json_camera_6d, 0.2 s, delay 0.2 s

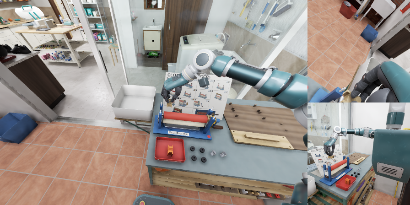R 81 -12 527, -1 70 71, -100 -6 5, 4, tips 15 38 124, 21 57 125, 3 57 125, -13 51 122, -28 53 109. Base. Camera 634, 0 -69 -72
{"arm": {"position": [0.081, -0.012, 0.527], "rotation": [-0.082, 0.712, -0.698, -0.997, -0.065, 0.051], "gripper": 0.004, "thumb": [0.015, 0.038, 0.124], "index": [0.021, 0.057, 0.125], "middle": [0.003, 0.057, 0.125], "ring": [-0.013, 0.051, 0.122], "little": [-0.028, 0.053, 0.109]}, "base": [0.000, 0.000, 0.000]}

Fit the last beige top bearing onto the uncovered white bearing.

{"arm": {"position": [0.041, -0.004, 0.566], "rotation": [-0.083, 0.716, -0.693, -0.996, -0.068, 0.050], "gripper": 0.000, "thumb": [0.016, 0.050, 0.120], "index": [0.021, 0.050, 0.123], "middle": [0.004, 0.052, 0.123], "ring": [-0.013, 0.052, 0.122], "little": [-0.028, 0.054, 0.109]}, "base": [0.000, 0.000, 0.000]}
